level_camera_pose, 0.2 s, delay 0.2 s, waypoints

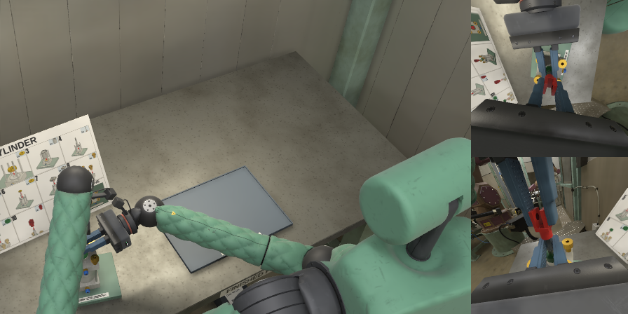R -241 1481 1012, -82 14 -55, -56 0 83, 14. L -240 1427 1013, 1 100 0, 25 0 -97, 22. Base. Camera 1656, 8 73 68, 99 -12 0
R440870503418514445444500583014 L440857503501600500525500403022 B500500500

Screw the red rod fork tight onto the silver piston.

R440870503418514445444500583000 L440857503500600500453500412000
